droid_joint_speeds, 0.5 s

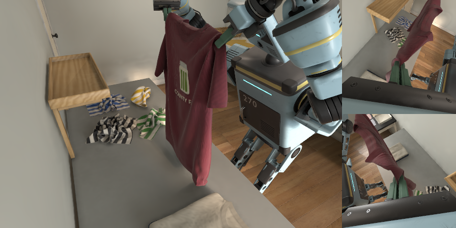R joints -19 139 84 61 141 -98 -32, 480 -240 1451, 21 63 -75, 95 -32 0, 3. L joints 140 24 -52 65 112 -103 -9, 477 106 1455, 20 -64 -74, -95 -30 1, 2. Torso joints 453. Base. Camera 870 584 1611, -36 -75 -56, -90 44 0

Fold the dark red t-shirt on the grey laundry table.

[0.00, 0.00, 0.00, 0.00, 0.00, 0.00, 0.00, 0.99, 0.00, 0.00, 0.00, 0.00, 0.00, 0.00, 0.00, 1.00, 0.000, 0.000, 0.000, 0.000]
